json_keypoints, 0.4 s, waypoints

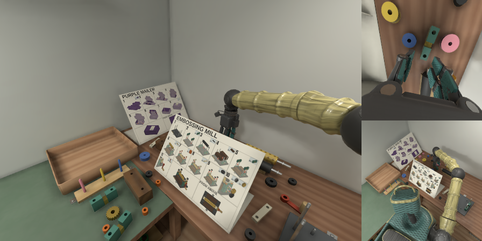R 854 228 107, -1 1 -100, 91 -41 -1, 44. Base. Camera 127 50 597, 74 48 -47, 55 -84 0
{"arm": {"points": [855.2, 226.9, 227.0, 824.7, 241.2, 107.4, 883.5, 215.0, 106.6]}, "base": [0.0, 0.0, 0.000]}

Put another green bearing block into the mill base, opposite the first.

{"arm": {"points": [876.7, 259.1, 213.4, 848.3, 274.4, 93.4, 905.9, 245.7, 93.4]}}
